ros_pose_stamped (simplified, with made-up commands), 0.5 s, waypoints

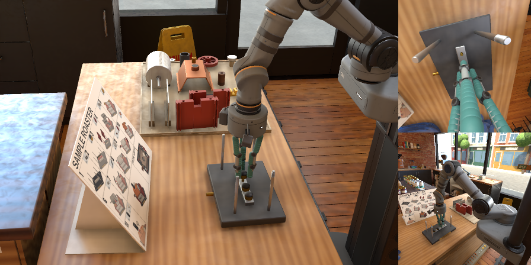R 493 204 72, -1 0 -100, -85 -53 1, 21. Base. Camera 740 1237 877, -10 -83 -54, -99 11 2
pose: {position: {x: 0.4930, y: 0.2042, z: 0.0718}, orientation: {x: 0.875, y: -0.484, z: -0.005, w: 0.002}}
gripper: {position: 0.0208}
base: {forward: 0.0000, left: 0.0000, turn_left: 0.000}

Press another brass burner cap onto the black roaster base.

pose: {position: {x: 0.4928, y: 0.2043, z: 0.0599}, orientation: {x: 0.876, y: -0.482, z: -0.004, w: 0.002}}
gripper: {position: 0.0119}
